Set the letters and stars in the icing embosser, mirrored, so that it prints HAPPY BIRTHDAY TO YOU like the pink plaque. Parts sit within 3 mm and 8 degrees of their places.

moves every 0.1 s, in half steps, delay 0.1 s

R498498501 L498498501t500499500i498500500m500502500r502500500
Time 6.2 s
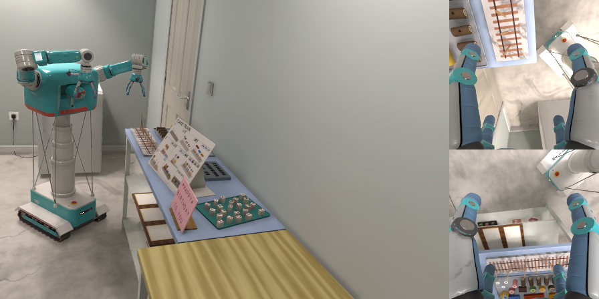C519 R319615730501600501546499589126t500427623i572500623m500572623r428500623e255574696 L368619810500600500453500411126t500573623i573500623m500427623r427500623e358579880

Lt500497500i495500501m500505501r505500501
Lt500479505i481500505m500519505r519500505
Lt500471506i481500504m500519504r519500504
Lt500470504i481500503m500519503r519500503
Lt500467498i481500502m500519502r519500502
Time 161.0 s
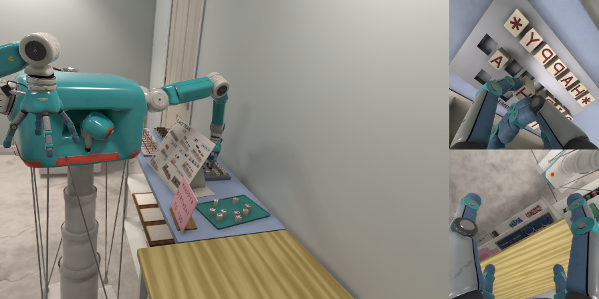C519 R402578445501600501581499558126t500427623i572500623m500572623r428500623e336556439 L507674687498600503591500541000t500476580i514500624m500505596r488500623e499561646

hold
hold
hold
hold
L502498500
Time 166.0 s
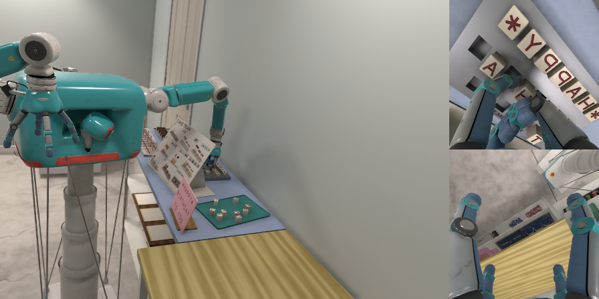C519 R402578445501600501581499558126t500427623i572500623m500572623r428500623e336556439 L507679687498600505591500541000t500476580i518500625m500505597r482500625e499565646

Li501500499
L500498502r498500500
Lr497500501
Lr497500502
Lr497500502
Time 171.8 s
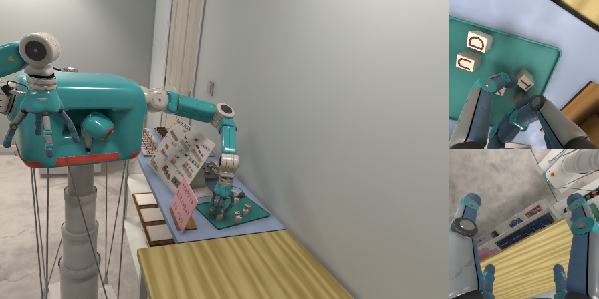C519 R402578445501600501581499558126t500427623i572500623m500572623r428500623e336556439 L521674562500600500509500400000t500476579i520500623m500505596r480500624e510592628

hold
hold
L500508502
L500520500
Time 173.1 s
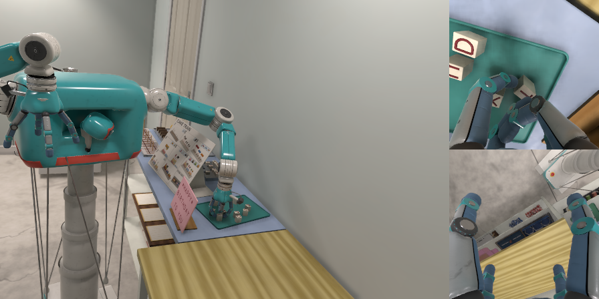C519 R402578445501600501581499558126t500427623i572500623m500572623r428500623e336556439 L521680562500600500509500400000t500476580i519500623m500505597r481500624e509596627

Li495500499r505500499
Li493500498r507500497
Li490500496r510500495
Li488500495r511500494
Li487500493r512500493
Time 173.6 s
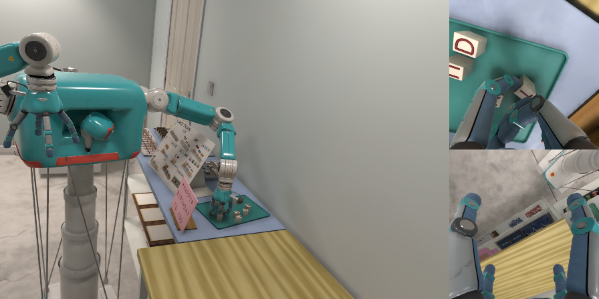C519 R402578445501600501581499558126t500427623i572500623m500572623r428500623e336556439 L521679562500600500509500400000t500476580i516500624m500505596r484500624e509596627

Li485500493r513500493
hold
hold
L500478502
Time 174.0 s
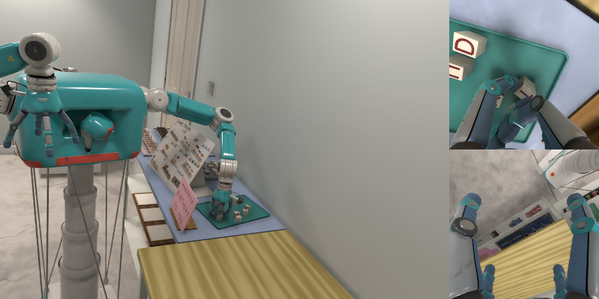C519 R402578445501600501581499558126t500427623i572500623m500572623r428500623e336556439 L521680562500600500509500400000t500476580i515500624m500505597r485500623e509596627

L500458502
L500448502500498498500
L499450506500494500500
L504460526500478500500
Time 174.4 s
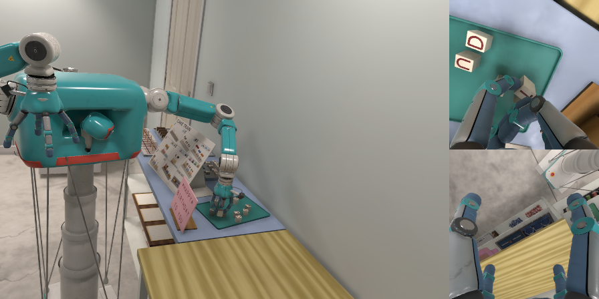C519 R402578445501600501581499558126t500427623i572500623m500572623r428500623e336556439 L521673562500600500510500400000t500476580i515500624m500505597r485500623e510591628

L507472551500458500500
L511482581500434500500
L515490604500416500500
L516492612500408500500
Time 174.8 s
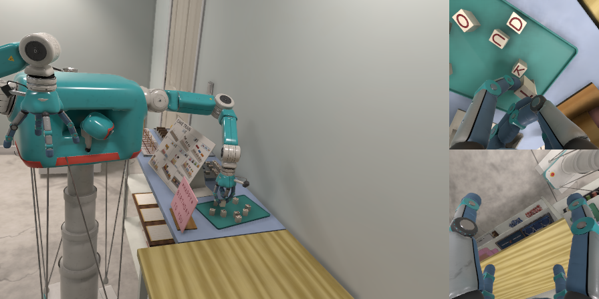C519 R402578445501600501581499558126t500427623i572500623m500572623r428500623e336556439 L523666573500600500540500408000t500476579i515500624m500505596r485500623e507580636

L514492614500406500500
L512492614500404500500
L507492615502404500500
L503494617502406500500
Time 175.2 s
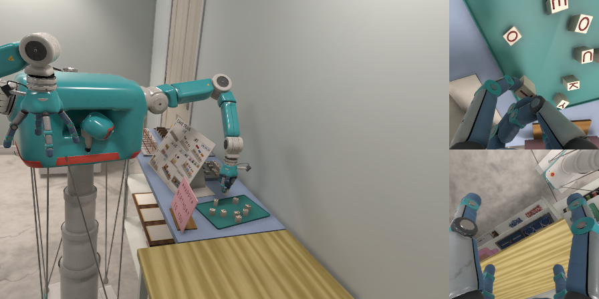C519 R402578445501600501581499558126t500427623i572500623m500572623r428500623e336556439 L526665598500600500590500457000t500476580i515500624m500505597r485500623e502559641

L499496616502406498500
L493498616502406498500
L489500616500406500500
L485500615500406500500
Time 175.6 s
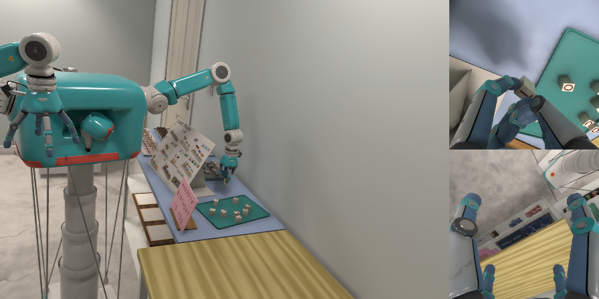C519 R402578445501600501581499558126t500427623i572500623m500572623r428500623e336556439 L525665623500600502596499528000t500476580i515500624m500505596r485500623e498546637

L481500615500406500500
L473502616502406500500
L467504615502404502500
L463504613500404502500
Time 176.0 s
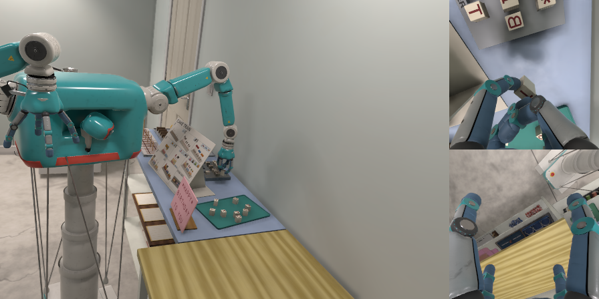C519 R402578445501600501581499558126t500427623i572500623m500572623r428500623e336556439 L522665649499600502553499585000t500476580i515500624m500505597r485500623e496545640

L460506611500406500500
L458510605500412500500
L461514591500422500500
L472518560502448500500
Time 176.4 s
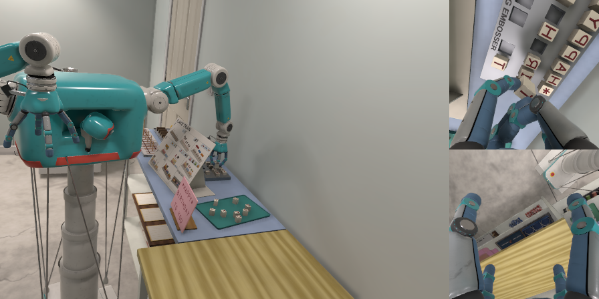C519 R402578445501600501581499558126t500427623i572500623m500572623r428500623e336556439 L513667673497600500485499599000t500476580i515500624m500505597r485500623e496550644

L485522533502472500500
L493524513500488500500
L498526502
L500516500
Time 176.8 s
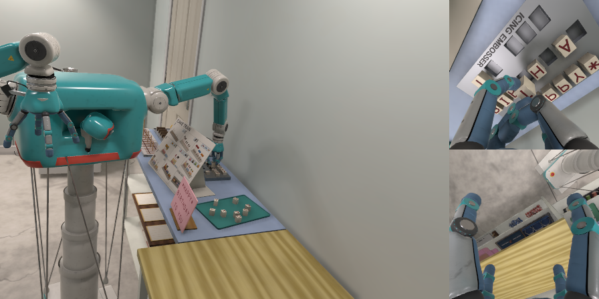C519 R402578445501600501581499558126t500427623i572500623m500572623r428500623e336556439 L509672681497600500459499591000t500476579i515500624m500505596r485500623e497558646

hold
hold
hold
hold
L500502502498500500500
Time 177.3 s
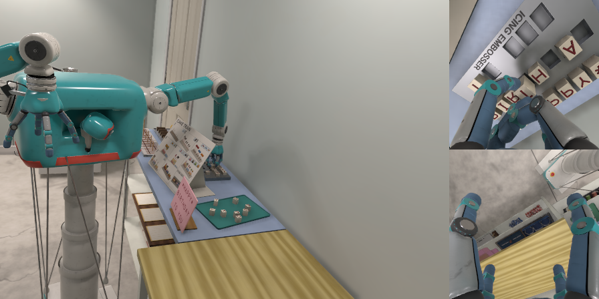C519 R402578445501600501581499558126t500427623i572500623m500572623r428500623e336556439 L510675681497600500460499591000t500476580i515500624m500505597r485500623e498560646

L500504502496498498500
L500504502
L500504502500500500500
L498508500
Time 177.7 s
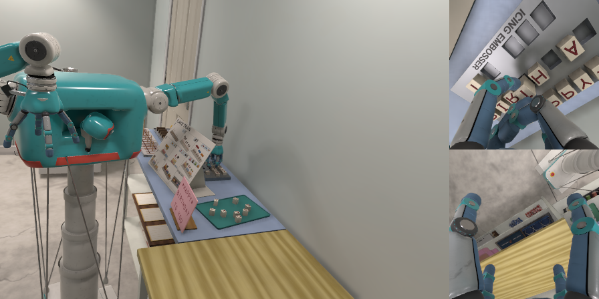C519 R402578445501600501581499558126t500427623i572500623m500572623r428500623e336556439 L510676681498600498459501591000t500476579i515500624m500505596r485500623e498561647

L498510500
L500512502
L500516500
L500514500
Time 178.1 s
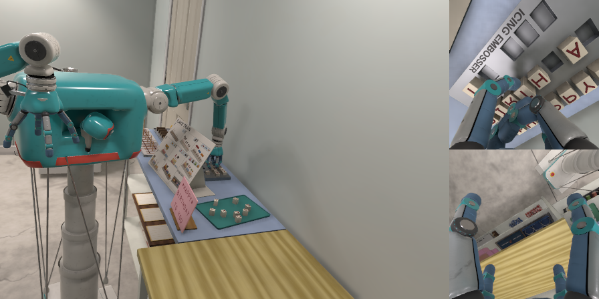C519 R401578445501600501581499558126t500427623i572500623m500572623r428500623e336556439 L510678682498600498459501591000t500476580i515500624m500505597r485500623e498563647

L500512500
L500504500
L500500500i497500498r503500500
L500500500i496500497r504500500
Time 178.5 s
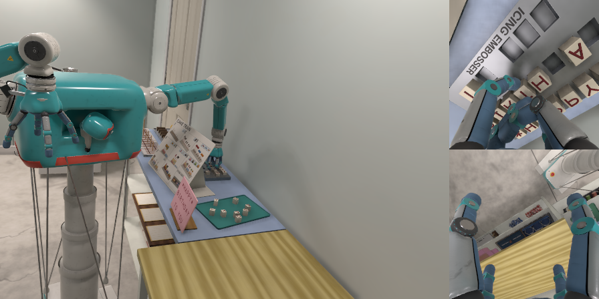C519 R401578445501600501581499558126t500427623i572500623m500572623r428500623e336556439 L510679682498600499459501591000t500476580i515500624m500505597r485500623e499564647

Li494500496r506500500
Li491500496r508500499
Li489500496r510500497
Li495500497r503500499
Li499500497r500500498
Li504500498r495500499
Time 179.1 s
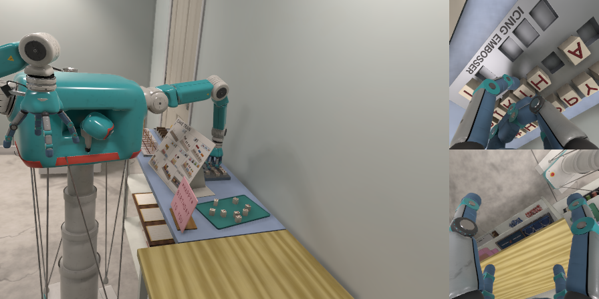C519 R402578445501600501581499558126t500427623i572500623m500572623r428500623e336556439 L510679682498600499459501591000t500476580i516500624m500505597r485500625e499564647

Li506500498r492500499
Li507500500r491500500
Li502500501r489500501
Li499500502r489500504
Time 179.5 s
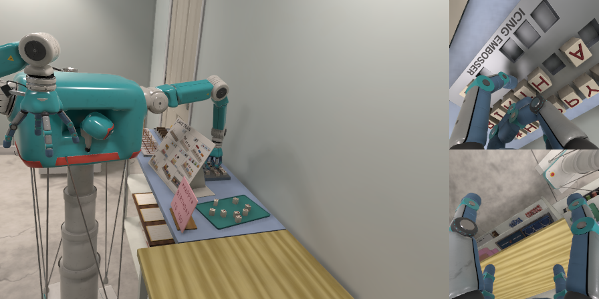C519 R401578445501600501581499558126t500427623i572500623m500572623r428500623e336556439 L509679681498600498459501591000t500476580i521500622m500505597r483500623e499564647

Li497500501r493500503
Lr498500503
Li498500500r501500502
Lr502500502
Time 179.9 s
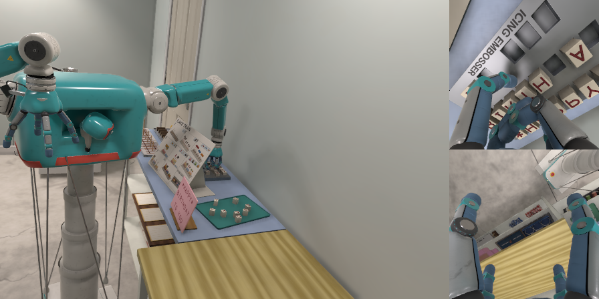C519 R401578445501600501581499558126t500427623i572500623m500572623r428500623e336556439 L509679681498600499459501591000t500476579i520500623m500505596r481500624e499564647

hold
Lr498500502
L498498500r495500501
L498482498r493500501
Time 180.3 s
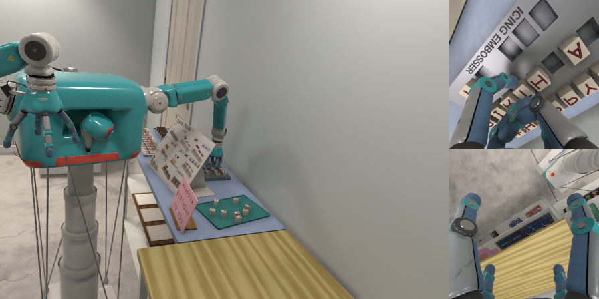C519 R402578445501600501581499558126t500427623i572500623m500572623r428500623e336556439 L510679682498600499459500591000t500476580i519500623m500505597r484500625e499564647

L502464498500502500500r491500499
L513452491500510500500r497500498
L528452476498522500500r501500498
L553462453498542500500r503500499
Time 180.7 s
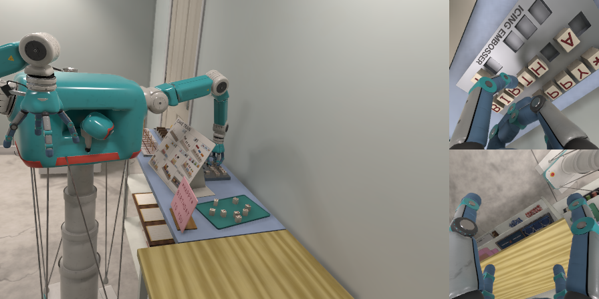C519 R401578445501600501581499558126t500427623i572500623m500572623r428500623e336556439 L512671680498600499464501593000t500476579i519500623m500505596r477500624e497558646

L575476431496560500500
L580486413496574500500
L575492401496582500500r501500499
L560494389496586500500
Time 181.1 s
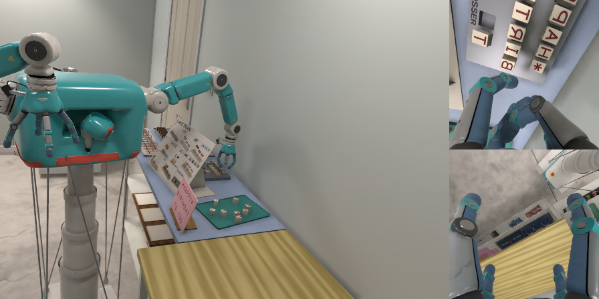C519 R402578445501600501581499558126t500427623i572500623m500572623r428500623e336556439 L527667663497600497512503599000t500476580i519500623m500505597r480500624e497552644

L543496381496588500500
L521494377496588500500
L503494376496586502500
L485496374498580502500
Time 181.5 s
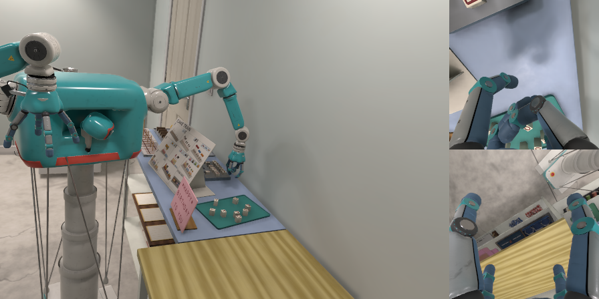C519 R402578445501600501581499558126t500427623i572500623m500572623r428500623e336556439 L535666637495600496570506571000t500476580i519500623m500505597r481500623e498552642

L469500377498574502500
L455502383498568502500
L444506388498562502500
L439510398498556502500
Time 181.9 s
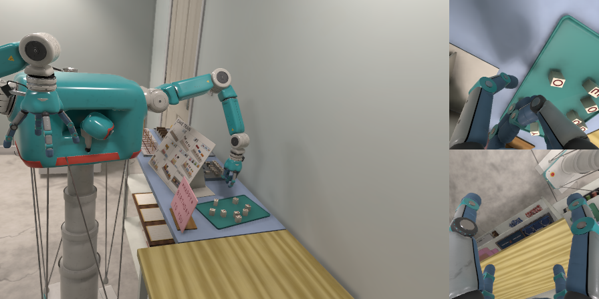C519 R402578445501600501581499558126t500427623i572500623m500572623r428500623e336556439 L527666610492600499597508523000t500476579i519500623m500505596r481500623e500555641

L444512414498546502500
L461514442500530502500e517534488
L479516470500516502500
L491520489
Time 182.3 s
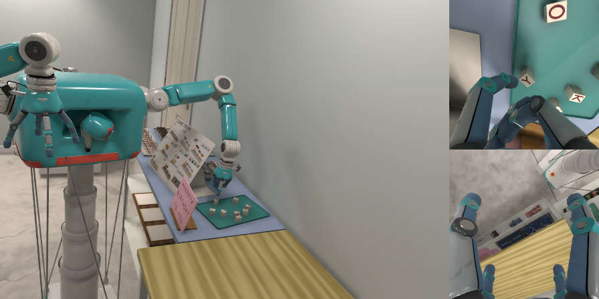C519 R402578445501600501581499558126t500427623i572500623m500572623r428500623e336556439 L517670594490600501599510493000t500476580i519500623m500505597r481500623e504562639

L496524502
L500514502
L498502502500500500500
hold
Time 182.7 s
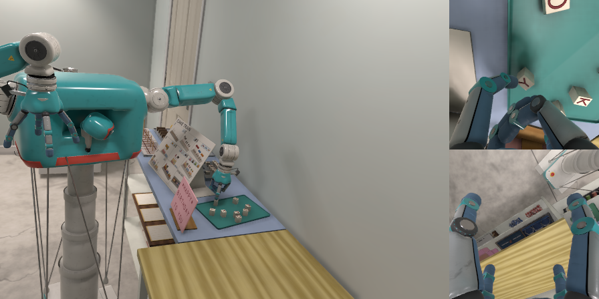C519 R402578445501600501581499558126t500427623i572500623m500572623r428500623e336556439 L516674593490599501599510492000t500476579i519500623m500505596r481500623e505566638

L500498502
L500500502
L500510502
L500522502500502500500
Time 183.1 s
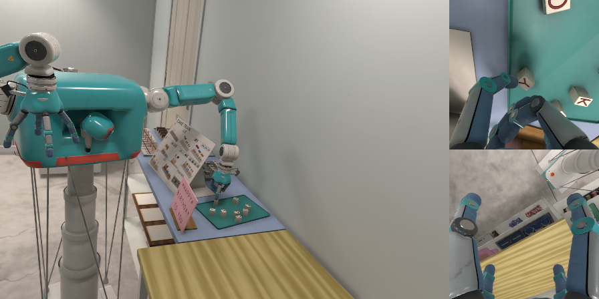C519 R402578445501600501581499558126t500427623i572500623m500572623r428500623e336556439 L516674593490599501599510492000t500476580i519500623m500505597r481500623e505567638

L500526502
L498522500
L498510500
hold
